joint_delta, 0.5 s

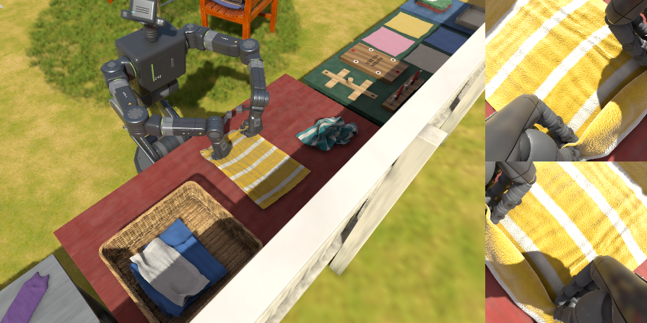R joints 100 21 -91 65 100 -85 31, 556 -82 820, -65 0 -76, 73 28 -62, 0, tips 15 38 126, 21 54 126, 4 50 126, -12 47 122, -28 49 110. L joints 103 20 -98 63 106 -82 29, 562 89 817, -65 0 -76, -73 27 62, 0, tips 17 -35 125, 22 -51 126, 8 -49 125, -12 -47 122, -28 -49 109. Torso joints 174. Base. Camera 1288 -697 1951, -42 45 -79, 72 69 2

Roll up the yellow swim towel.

R486463503412519469453500t505541478i499477490m502487493r500500500l500500500 L482462505413519465455500t503461480i496523489m497509495r500500500l500500500 B500500500
